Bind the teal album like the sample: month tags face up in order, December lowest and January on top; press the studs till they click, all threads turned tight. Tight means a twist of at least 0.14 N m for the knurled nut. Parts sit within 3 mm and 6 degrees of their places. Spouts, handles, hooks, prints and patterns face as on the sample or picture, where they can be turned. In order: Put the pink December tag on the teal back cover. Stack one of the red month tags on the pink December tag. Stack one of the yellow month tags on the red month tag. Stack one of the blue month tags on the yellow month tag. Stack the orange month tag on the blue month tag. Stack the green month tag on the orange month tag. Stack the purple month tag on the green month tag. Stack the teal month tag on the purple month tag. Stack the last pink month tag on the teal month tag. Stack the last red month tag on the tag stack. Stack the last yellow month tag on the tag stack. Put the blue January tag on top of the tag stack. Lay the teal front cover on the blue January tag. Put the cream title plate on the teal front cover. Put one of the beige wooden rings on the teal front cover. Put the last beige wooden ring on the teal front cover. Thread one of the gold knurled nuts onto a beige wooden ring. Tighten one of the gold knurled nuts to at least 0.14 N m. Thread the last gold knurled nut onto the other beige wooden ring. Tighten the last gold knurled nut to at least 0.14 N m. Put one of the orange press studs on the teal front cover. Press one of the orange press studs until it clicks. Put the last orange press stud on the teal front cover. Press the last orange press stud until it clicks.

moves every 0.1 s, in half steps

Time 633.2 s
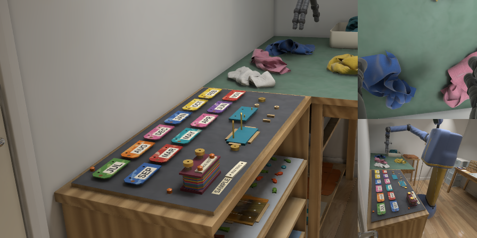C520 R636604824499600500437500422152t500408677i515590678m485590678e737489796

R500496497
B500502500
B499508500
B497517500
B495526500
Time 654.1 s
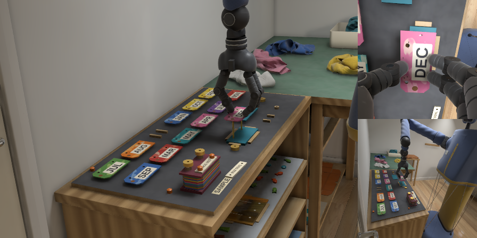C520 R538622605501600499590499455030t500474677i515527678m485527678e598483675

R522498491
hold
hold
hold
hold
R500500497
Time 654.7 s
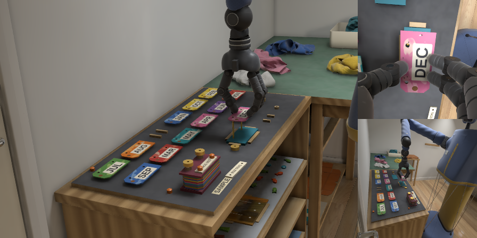C520 R540622604502600499590498456030t500474677i515527678m485527678e599483676

R500504497
R500508497
R500510497
R500510497
R500510497
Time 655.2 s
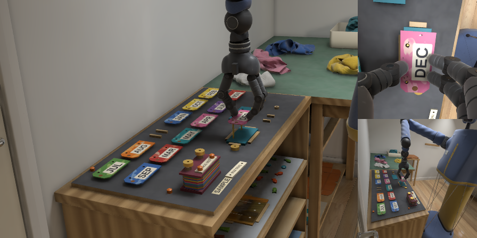C520 R539625604502600499590498456030t500474677i515527678m485527678e598485676

R501508498
R501508498
R501510496
R501510496
R500510497
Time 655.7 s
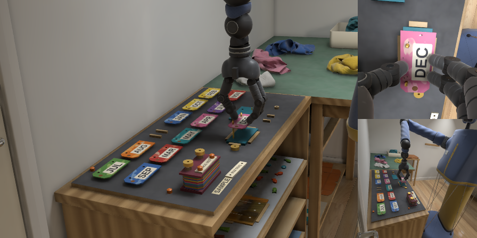C520 R539628604502600499590498456030t500474677i515527678m485527678e597488676

R501508498
R501510498
R501508498
R501510496e499506502
R501510496
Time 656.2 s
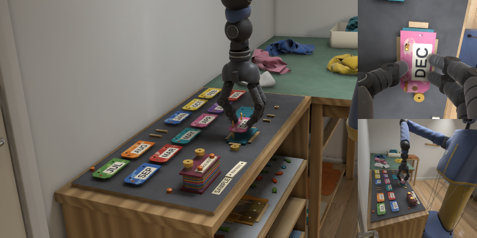C520 R539631605502600499590498456030t500474677i515527678m485527678e596490676

R500510497
R500508497
R500508497
R500508497
R500510497
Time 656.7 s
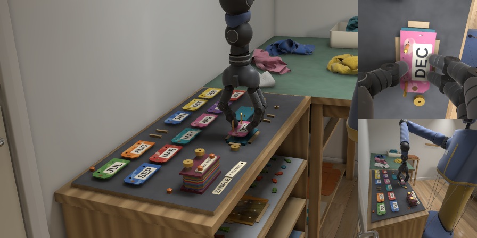C520 R539633605502600499590498456030t500474677i515527678m485527678e595492676

R500510497
R500508497
R501508498
R502510497
R502510497
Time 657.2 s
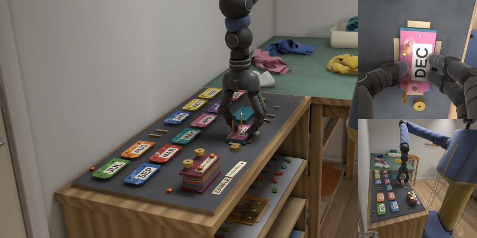C520 R539637604502600499590498455030t500474677i515527678m485527678e594494676

R500506497
hold
hold
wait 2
R501496498t500510497
R501492498t500505498i500495498m500495498
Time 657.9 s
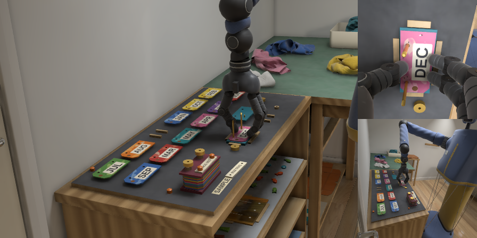C520 R539638604502600499590498455030t500474676i515527678m485527678e594495677

R500484497t500498499i500501499m500501499
R500470497t500495500i500503500m500503500
R500448497t500494500i500504500m500504500e517462501
R500428497t500496501e522446497
R500430507
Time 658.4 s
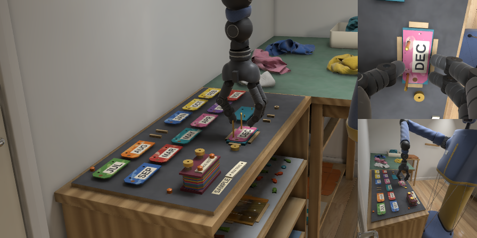C520 R539628605501600499590498456039t500469676i515530678m485530678e597487676

R501446521
R502470550
R503488575
R502498595e568502530
R502500602e568502527
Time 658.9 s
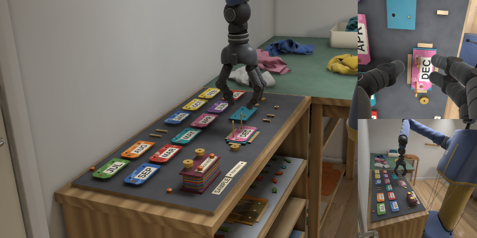C520 R540621620502600499590498456040t500468677i515530678m485530678e611483681

R501502604e566504526
R504508604e559512522
R502512605e559536528
R502518605e560552531
R504520604
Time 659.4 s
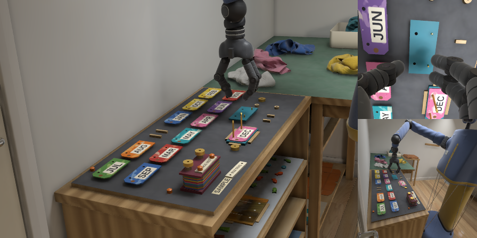C520 R540624648502600498590498456040t500468677i515530678m485530678e627488687

R504520604
R502520602
R502520602e532536514
R502518602e529548515
R503520601
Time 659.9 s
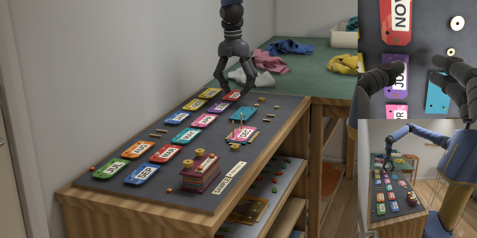C520 R541630676502600499590498456040t500468677i515530678m485530678e636497691

R504518594
R502516582
R500508558
R500504536
R500500513
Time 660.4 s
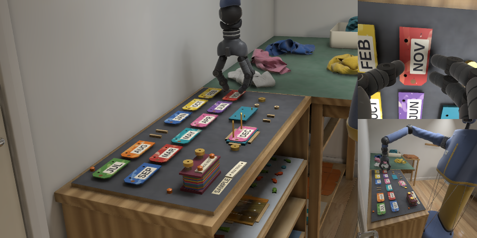C520 R541634695502600499590498456040t500468677i515530678m485530678e638501692

R502498501
hold
hold
R498504499
R497512498500498500500
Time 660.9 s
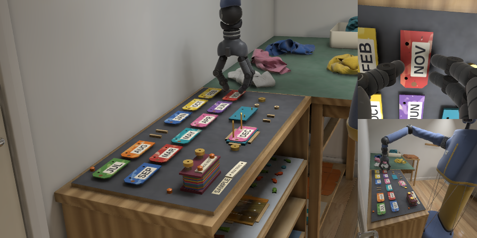C520 R541634696501600499590499456040t500468677i515530678m485530678e638501692

R498516499
R498514499500500500500
R500506497
hold
hold
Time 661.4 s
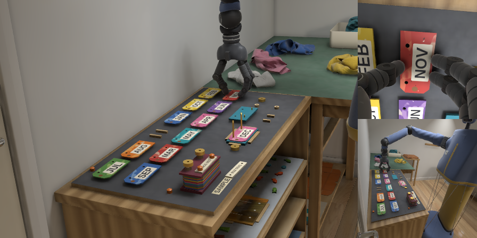C520 R541638696501600499590498456040t500468677i515530678m485530678e637503692

hold
Rt500502499i500499500m500499500
Rt500506500i500496500m500496500
Rt500505500
Rt500505500i500496500m500496500
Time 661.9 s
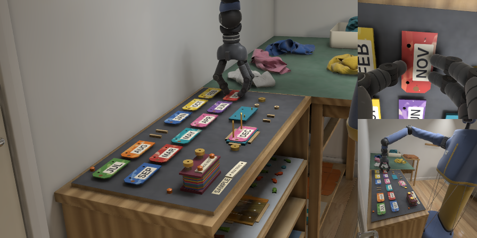C520 R541638696501600499590498456034t500472677i515529678m485529678e637503692

Rt500506500i500501500m500501500
Ri500501500m500501500
Rt500505500
R501500498t500505500
Rt500503499i500498499m500498499
Rt500506498i500494499m500494499
Rt500510496i500491498m500491498
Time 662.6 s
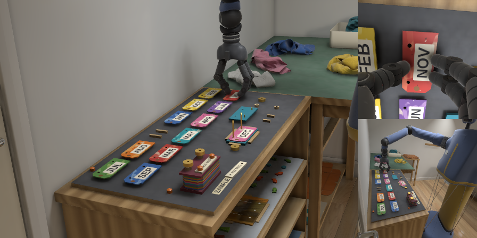C520 R541637696501600499590499456030t500477677i515530678m485530678e637503692

R502490497t500511496i500490498m500490498
R501478496
R499466482e500482497
R500460460
R501466430
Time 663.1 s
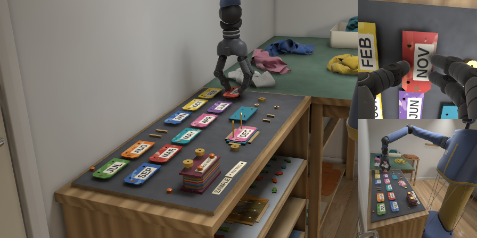C520 R541632692501600499590499456030t500477677i515529679m485529679e638499692

R498474405
R497480389
R499480383e481490495
R499480383e470490492
R497480382e468492493
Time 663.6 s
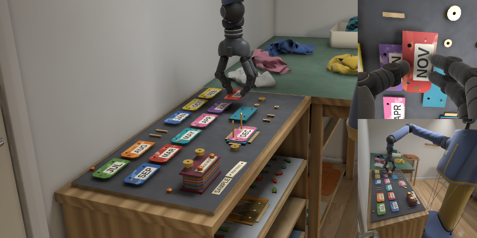C520 R540627665501600500590499456030t500477677i515529679m485529679e634496691

R497480382e463494492
R497480382e456496489
R499482383e454494487
R499486380e448496485
R497488382e442498483
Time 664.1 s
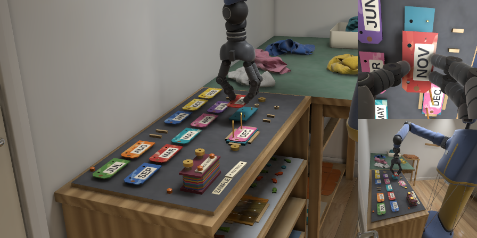C520 R540623635501600500590499456030t500477677i515529679m485529679e622493687

R497492382e435502480
R498496388e434502477
R499496393
R501496417
R500496444
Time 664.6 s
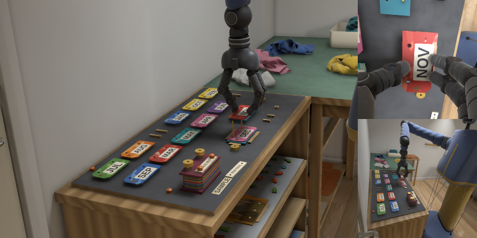C520 R540622608502600500590498456030t500477677i515529679m485529679e604493681

R499498472
hold
hold
R501498498
hold
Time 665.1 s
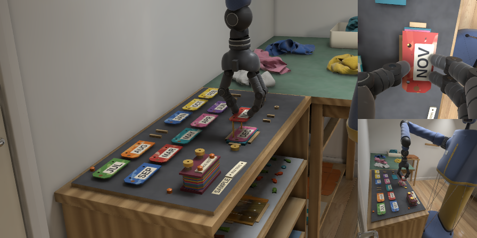C520 R540622605502600499590498456030t500477677i515529679m485529679e602493680

R500498497
R498498499500500503500
R496500499
R498502499
R498504499
